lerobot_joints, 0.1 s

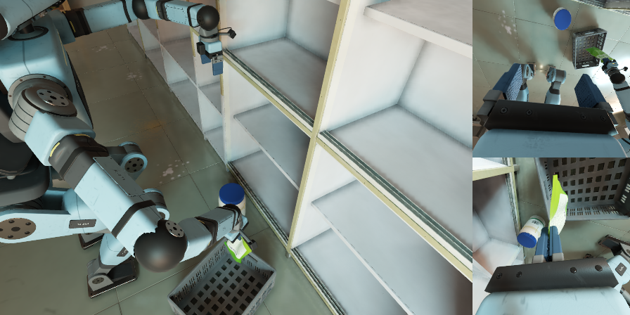R joints 49 66 -97 94 59 -36 -69, 460 -480 469, 20 8 -98, -90 -37 -21, 1. L joints 91 11 -84 84 91 -96 74, 597 -34 923, 0 0 -100, 0 -100 0, 94. Torso joints 125. Camera 188 -997 1453, 33 63 -70, 88 -48 -1
{"right_j1.pos": 48.7, "right_j2.pos": 66.1, "right_j3.pos": -97.4, "right_j4.pos": 93.9, "right_j5.pos": 58.7, "right_j6.pos": -35.9, "right_j7.pos": -68.9, "right_grip.pos": 2, "left_j1.pos": 91.5, "left_j2.pos": 10.6, "left_j3.pos": -84.3, "left_j4.pos": 84.3, "left_j5.pos": 90.9, "left_j6.pos": -96.0, "left_j7.pos": 73.8, "left_grip.pos": 100, "t1.pos": 125.2}

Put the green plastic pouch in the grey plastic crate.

{"right_j1.pos": 49.0, "right_j2.pos": 66.6, "right_j3.pos": -97.2, "right_j4.pos": 94.7, "right_j5.pos": 58.8, "right_j6.pos": -36.4, "right_j7.pos": -68.9, "right_grip.pos": 0, "left_j1.pos": 91.8, "left_j2.pos": 10.6, "left_j3.pos": -84.1, "left_j4.pos": 84.2, "left_j5.pos": 91.1, "left_j6.pos": -96.4, "left_j7.pos": 73.8, "left_grip.pos": 100, "t1.pos": 100.4}
